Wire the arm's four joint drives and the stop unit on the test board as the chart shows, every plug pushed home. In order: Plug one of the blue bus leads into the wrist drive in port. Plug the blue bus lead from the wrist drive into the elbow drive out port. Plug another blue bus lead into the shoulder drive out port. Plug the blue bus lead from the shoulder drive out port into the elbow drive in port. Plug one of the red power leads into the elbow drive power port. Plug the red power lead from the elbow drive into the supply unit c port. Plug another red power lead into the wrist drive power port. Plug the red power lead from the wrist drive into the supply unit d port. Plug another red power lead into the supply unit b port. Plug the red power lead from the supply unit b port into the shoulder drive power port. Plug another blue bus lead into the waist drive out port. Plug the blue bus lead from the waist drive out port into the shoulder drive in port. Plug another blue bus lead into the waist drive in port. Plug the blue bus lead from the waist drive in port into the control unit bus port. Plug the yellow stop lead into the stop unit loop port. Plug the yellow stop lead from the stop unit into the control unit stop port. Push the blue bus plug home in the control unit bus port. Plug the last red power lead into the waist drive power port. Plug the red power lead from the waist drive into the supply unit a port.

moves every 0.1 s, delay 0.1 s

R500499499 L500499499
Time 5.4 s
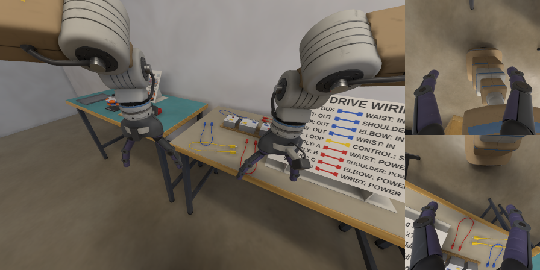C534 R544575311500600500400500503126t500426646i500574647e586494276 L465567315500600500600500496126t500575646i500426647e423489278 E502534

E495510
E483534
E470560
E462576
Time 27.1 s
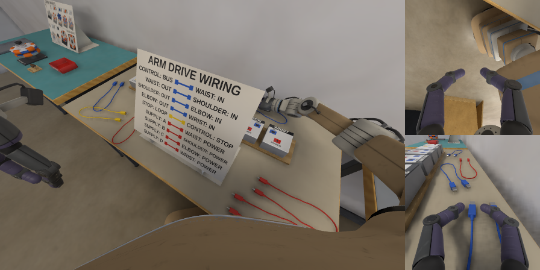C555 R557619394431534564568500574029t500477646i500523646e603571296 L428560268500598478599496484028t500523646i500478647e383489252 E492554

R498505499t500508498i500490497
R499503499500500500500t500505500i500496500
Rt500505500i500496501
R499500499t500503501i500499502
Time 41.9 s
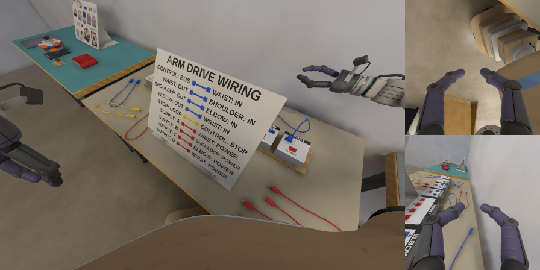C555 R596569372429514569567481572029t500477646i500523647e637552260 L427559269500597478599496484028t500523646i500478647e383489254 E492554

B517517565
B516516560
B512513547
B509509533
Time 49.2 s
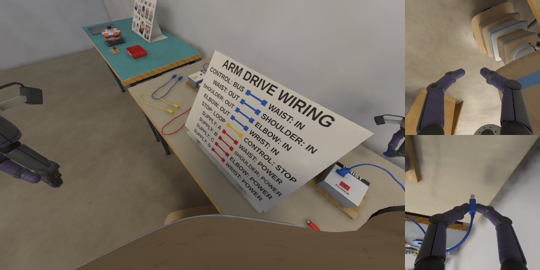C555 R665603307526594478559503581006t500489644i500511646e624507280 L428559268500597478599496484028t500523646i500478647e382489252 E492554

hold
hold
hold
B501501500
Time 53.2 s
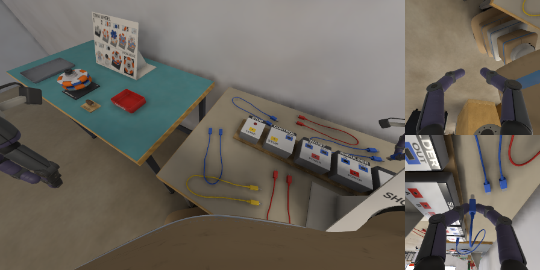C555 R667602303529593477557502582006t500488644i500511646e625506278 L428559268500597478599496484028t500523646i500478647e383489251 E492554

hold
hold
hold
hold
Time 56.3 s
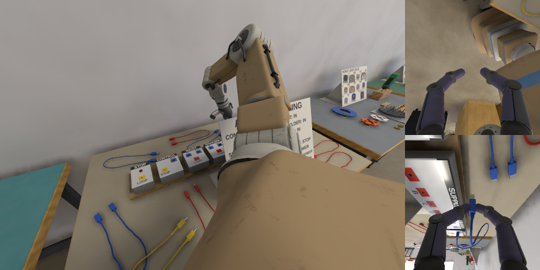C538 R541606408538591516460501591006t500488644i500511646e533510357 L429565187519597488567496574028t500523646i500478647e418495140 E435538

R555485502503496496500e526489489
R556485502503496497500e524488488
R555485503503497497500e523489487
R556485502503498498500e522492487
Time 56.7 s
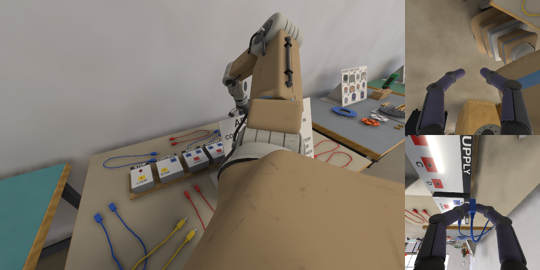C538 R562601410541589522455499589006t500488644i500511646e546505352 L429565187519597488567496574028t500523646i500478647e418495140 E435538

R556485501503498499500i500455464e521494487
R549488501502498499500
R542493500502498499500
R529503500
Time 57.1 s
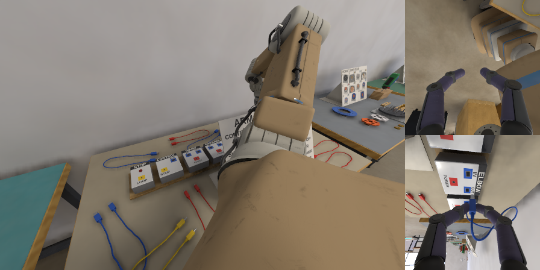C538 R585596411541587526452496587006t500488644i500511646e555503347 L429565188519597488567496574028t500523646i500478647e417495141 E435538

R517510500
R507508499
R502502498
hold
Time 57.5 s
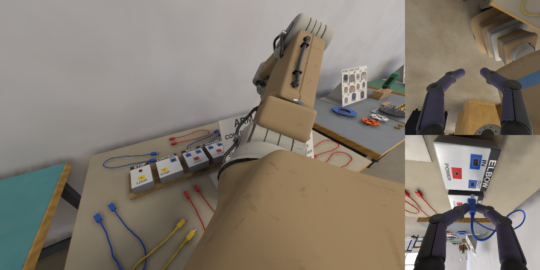C538 R593599412541587528451496587006t500488644i500511646e559505346 L429565188519597488567496574028t500523646i500478647e417495140 E435538

hold
hold
hold
hold
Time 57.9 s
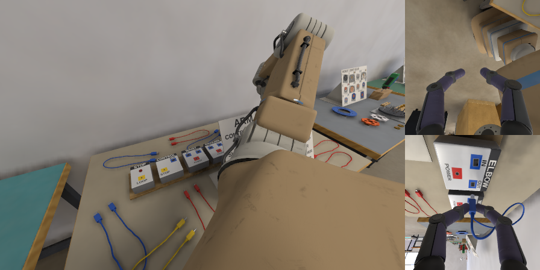C538 R593599412542587528451496587006t500488644i500511646e559505346 L429565188519598488567496574028t500523646i500478647e417495141 E435538

hold
hold
hold
R501507500500499500500
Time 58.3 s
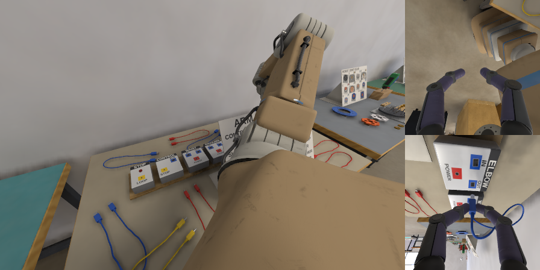C538 R593599412542587528451496587006t500488644i500511646e559505346 L429565188519598488567496574028t500523646i500478647e417495141 E435538

R500515500500498500500
R500516500
R500512500500499500500
R500509499
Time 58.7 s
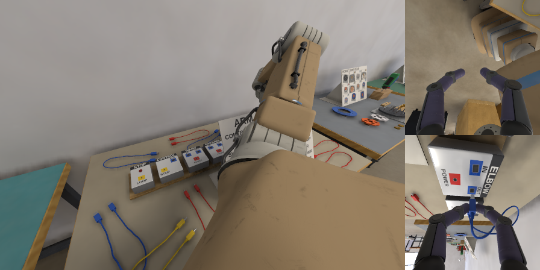C538 R593605412541587528449496586006t500488644i500511646e559509348 L429565188519598488567496574028t500523646i500478647e417495141 E435538

R501505499
R501504498
R500504499
R500504499
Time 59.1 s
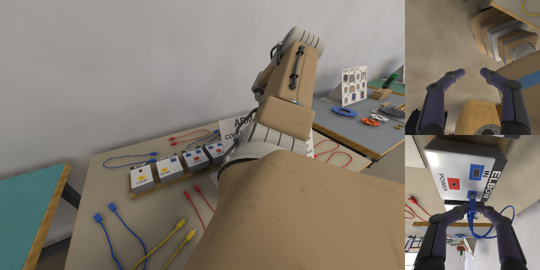C538 R593608412541587529449496586006t500488644i500511646e560511349 L429565187519598488567496574028t500523646i500478647e417495141 E435538

R500503499
R500502499
hold
hold
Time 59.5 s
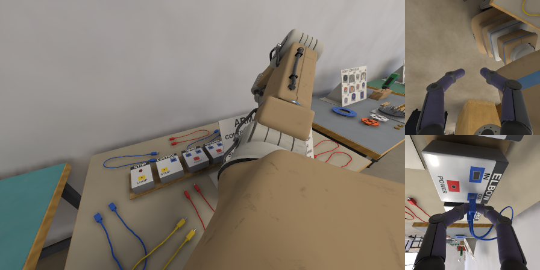C538 R593609413541587529449496586006t500488644i500511646e560512350 L429565188519598488567496574028t500523646i500478647e418495141 E435538

R500501499
R501504499
R502510500
R503513501
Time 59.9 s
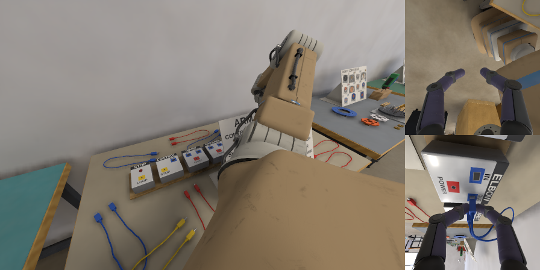C538 R593610413541587529449496586006t500489644i500511646e560513350 L429565188519598488567496574028t500523646i500478647e418495141 E435538

R502514500t500529483i500455464
R502515500t500530481i500456467
R502512500
R501511499
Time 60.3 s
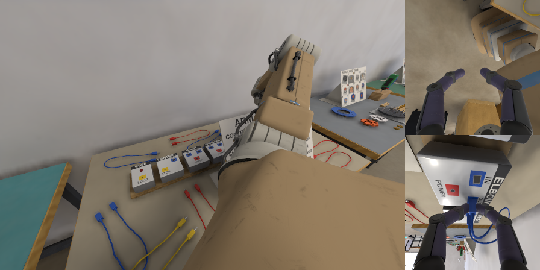C538 R594612414541586529449495586005t500489644i500511645e561515352 L429565188519598488567496574028t500523646i500478647e418495142 E435538

R501511499
R500508499
R500503500
R500501500
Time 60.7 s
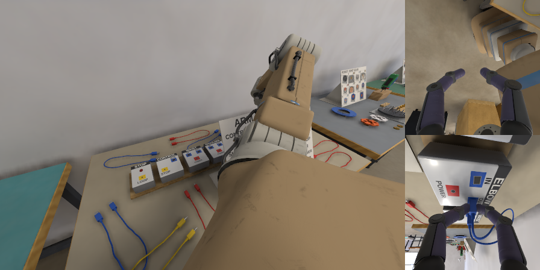C538 R594612413541586530449495586005t500489644i500511645e561515352 L429565188519598488567496574028t500523646i500478647e418495142 E435538

hold
hold
hold
R500499499
R500497499
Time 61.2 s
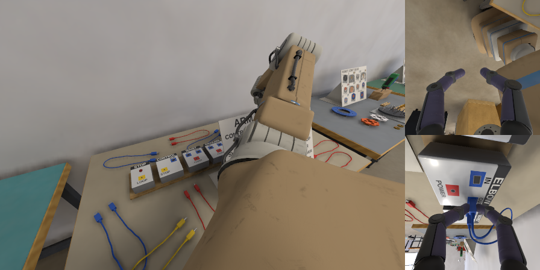C538 R593612413541586529449496586005t500489644i500511645e560514351 L429565188519598488567496574028t500523646i500478647e418495141 E435538

hold
Rt500523487i500464477
R500499499t500508496i500486494
R500500499t500499500i500501500
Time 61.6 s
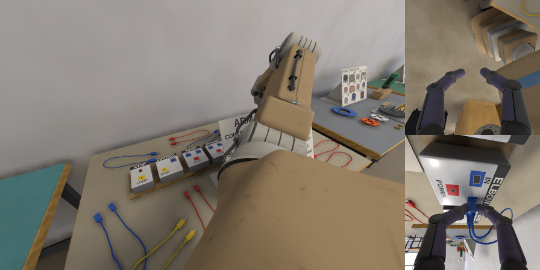C538 R593611412541587529449496586006t500489644i500511646e560514350 L429565188519598488567496574028t500523646i500478647e417495141 E435538

Rt500497500i500503500
Rt500496500i500505500
R499497498t500493501i500508500
R498491496t500492502
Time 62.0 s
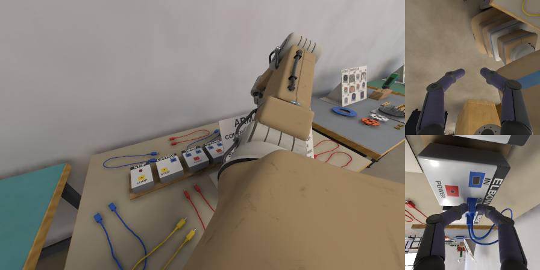C538 R593612412541587529449496586014t500484644i500515646e560514350 L429565188519598488567496574028t500523646i500478647e417495141 E435538

R494482493t500496502i500504501
R489474491t500499501
R488470490e493476490
R488472490
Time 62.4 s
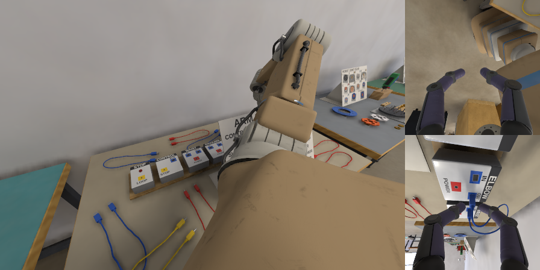C538 R590605410541587529449496586025t500479646i500520647e560508347 L429565187519598488567496574028t500523646i500478647e417495140 E435538

R493482493
hold
hold
hold
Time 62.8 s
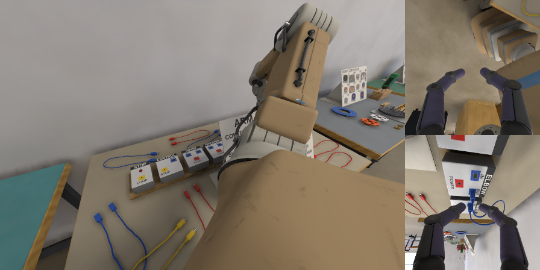C538 R587598408541587529449496586024t500479646i500520647e558502345 L429565188519597488567496574028t500523646i500478647e418495141 E435538

R488497499500498503500t500498500i500503500
R475496499500497507500
R462496499499496510500i500502500
R453496500499495513500
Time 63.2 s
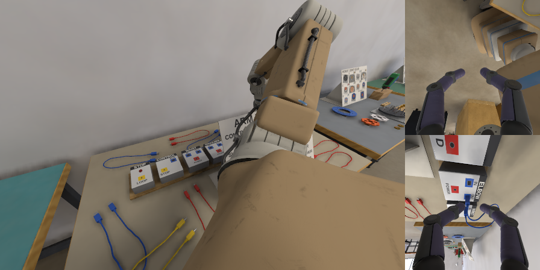C538 R579598408534589529447493584028t500477646i500522647e558501343 L429565188519598488567496574028t500523646i500478647e417495141 E435538

R446495500499494516500
R441494499500493517500
R442491497499492517500
R442487495499491517500e504497495
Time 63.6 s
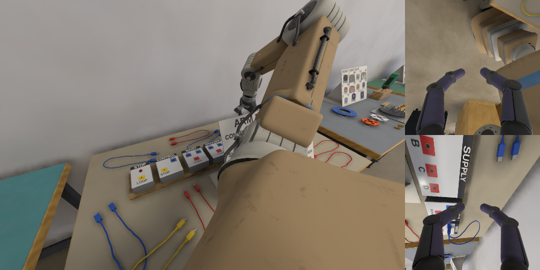C538 R558597408514594531442483580029t500477646i500522647e560499341 L429565188519597488567496574028t500523646i500478647e417495141 E435538

R442481492499490517500
R445478488499490515500
R445476487499490515500
R447475487499490515500
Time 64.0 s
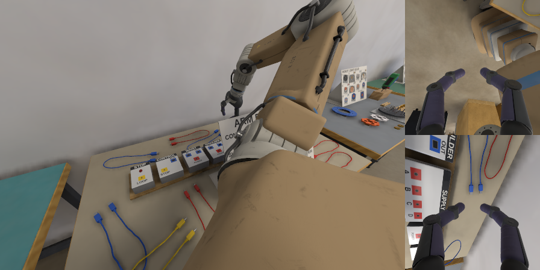C538 R529589405485595529437468571029t500477646i500522647e562498338 L429565188519597488567496574028t500523646i500478647e418495141 E435538

R449472483499489515500
R452469479499488514500
R454466475500487514500e506497492
R457465474500486513500
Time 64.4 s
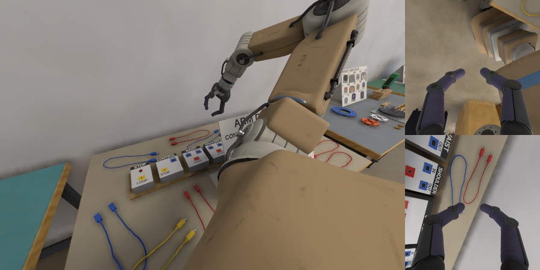C538 R506576397461589523434456560029t500477646i500522647e565497336 L429565188519597488567496574028t500523646i500478647e418495141 E435538

R459463472500486513500
R460462470500486512500
R466462466501485511500
R470462462502484511500e512508496
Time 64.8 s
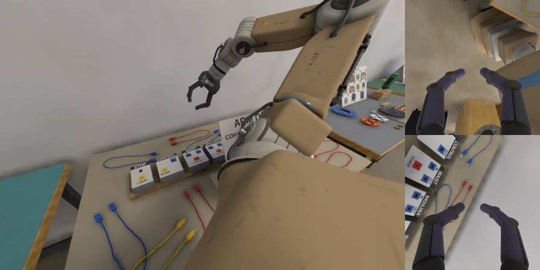C538 R488561385443581514431443546029t500477646i500522647e568496332 L429565188519597488567496574028t500523646i500478647e418495141 E435538

R473460460502484511500e512510498
R475460459502484510500
R480461457503483509500
R484463454504482509500
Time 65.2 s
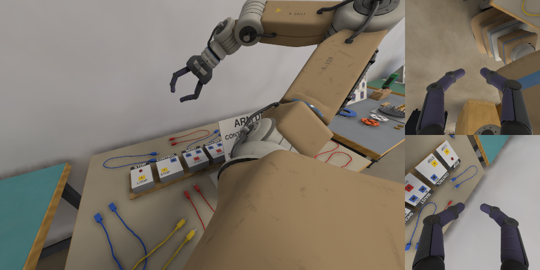C538 R477546370431572503432433529029t500477646i500522647e573499330 L429565188519598488567496574028t500523646i500478647e417495141 E435538

R488463452505482509500
R491463450506482508500
R496464448507481508500
R500466446508480508500
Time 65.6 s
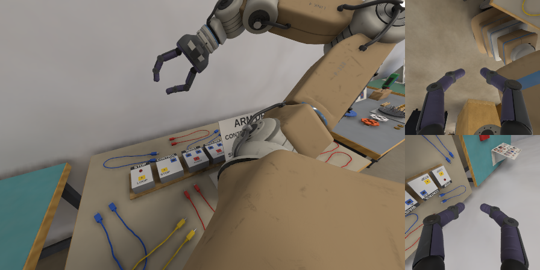C538 R471530349424564490436424507029t500477646i500522647e577501328 L429565188519597488567496574028t500523646i500478647e417495141 E435538

R504469447509480508500e509507495
R507470445510480508500e508507495
R512472445511480508500e509511498
R517474444512479509500e509514500
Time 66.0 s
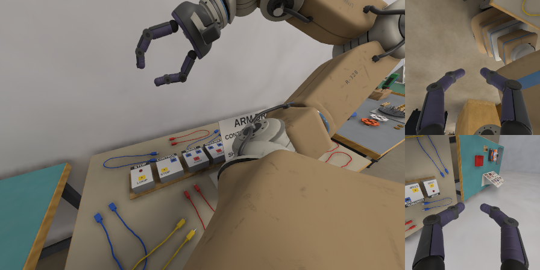C538 R473517326422557476447418478029t500477646i500522647e581503325 L429565188519597488567496574028t500523646i500478647e417495141 E435538

R520477446513479510500
R524479446514478511500
R528481447515478512500
R531482448516478514500
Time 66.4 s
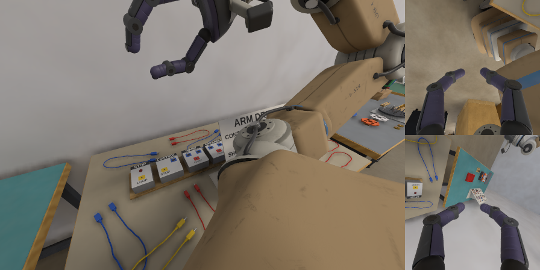C538 R482506299423552462473421445029t500477646i500522647e585510325 L429565188519598488567496574028t500523646i500478647e418495141 E435538

R535484449517477516500
R539485453517477518500
R543485457517477520500
R547485459517476523500e495520517
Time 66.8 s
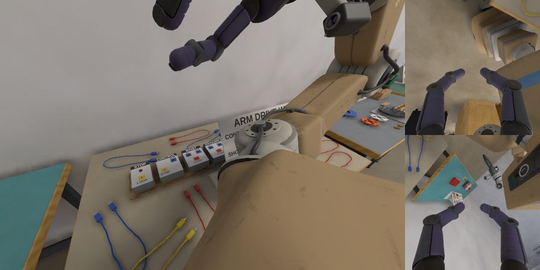C538 R498499278425544451513437423029t500477646i500522647e586518329 L429565188519597488567496574028t500523646i500478647e417495141 E435538

R548486464515476525500e492520519
R552486469514475527500e488520522
R556485474512475529500
R557485480510476530500
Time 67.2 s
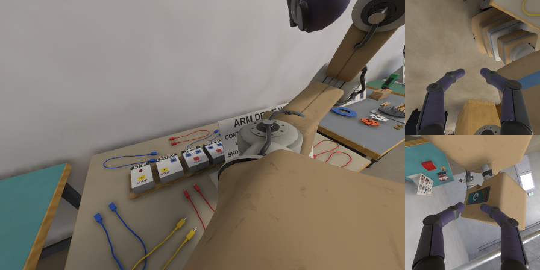C538 R520494263430530435558470424029t500477646i500522647e583527337 L429565188519598488567496574028t500523646i500478647e417495141 E435538

R558486487508476530500
R559486493505476531500
R560488501502477531500
R558489507500478529500
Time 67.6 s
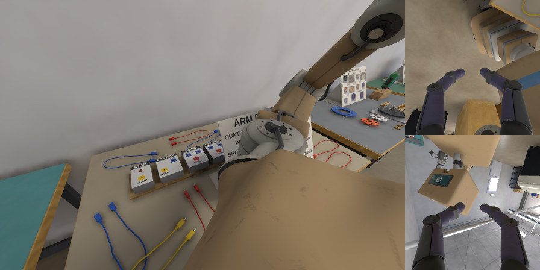C538 R545488259447508416585511448029t500477646i500522647e573535348 L429565188519598488567496574028t500523646i500478647e417495141 E435538

R553491511499480527500
R551493514498482526500
R549496520496482525500e460494514
R551498527494481527500
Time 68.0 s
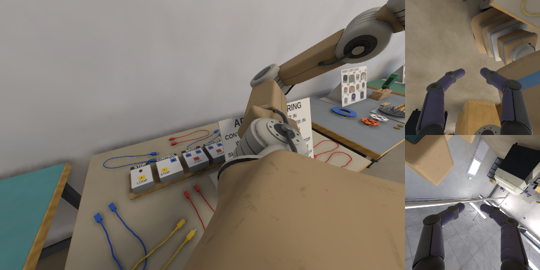C538 R565485263469492405586541469029t500477646i500522647e553533359 L429565188519598488567496574028t500523646i500478647e417495141 E435538

R549500533492482526500
R547502536491482525500
R543505539490482524500
R539507543489483523500
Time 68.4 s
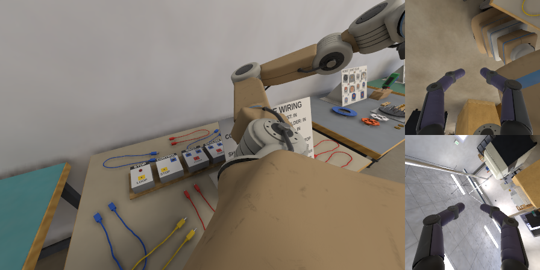C538 R590485280506474404567572485029t500477646i500522647e537533363 L429564188519598488567496574028t500523646i500478647e418494141 E435538

R534510546489484522500
R530512548488485521500
R528514550487484520500
R525515549488485519500
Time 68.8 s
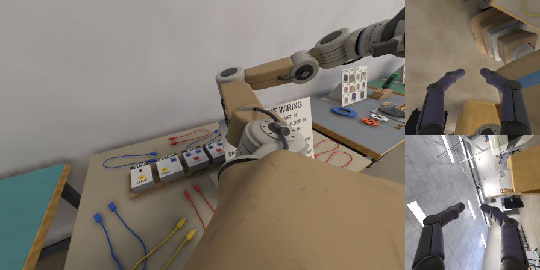C538 R605490302538464415544588483029t500477646i500522647e524535364 L429565188519598488567496574028t500523646i500478647e418494141 E435538

R519518551487485518500
R512522551486486516500
R508524553486486516500
R506525553486486516500
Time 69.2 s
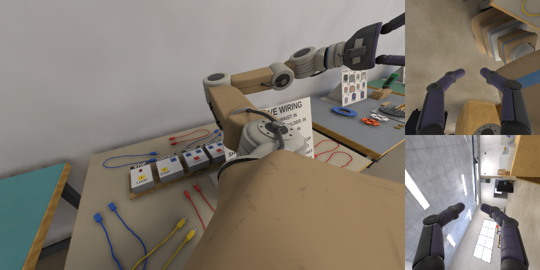C538 R612499326564462434525593472029t500477646i500522647e513539362 L429565188519598488567496574028t500523646i500478647e418494141 E435538

R505524551486486515500
R503525551485486514500
R496529551485486513500
R489532549485486512500
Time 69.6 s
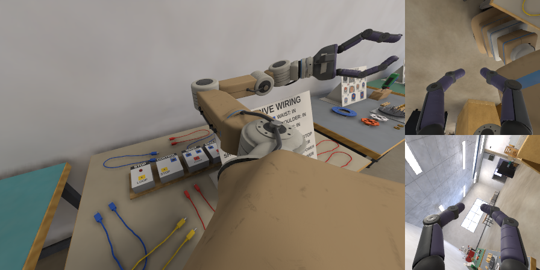C538 R614511350584466457513588455029t500477646i500522647e503543360 L429565188519598488567496574028t500523646i500478647e418495141 E435538

R485533547484487511500
R484535548484487511500e475505487
R505495493503502499500e503499502
R507492489
